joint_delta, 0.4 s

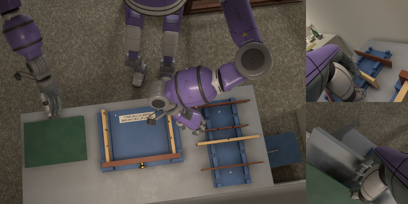R joints 50 67 -78 94 36 -21 -141, 480 -336 36, 92 28 -27, -26 -8 -96, 16, tips 15 31 124, 21 62 125, 4 63 125, -12 63 122. L joints 101 32 -116 103 56 -104 157, 468 215 156, 15 12 -98, -21 -97 -15, 27, tips 15 -26 124, 21 -68 125, 4 -68 125, -12 -68 121. Torso joints 516. Base. Camera 622 112 1193, -22 -4 -98, -16 99 0

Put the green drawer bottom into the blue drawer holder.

R501501501502500498501501t500500500i501500500m500500500r500501500 L539647395656236578373501t500500500i500500500m500500500r500500500 B500500500
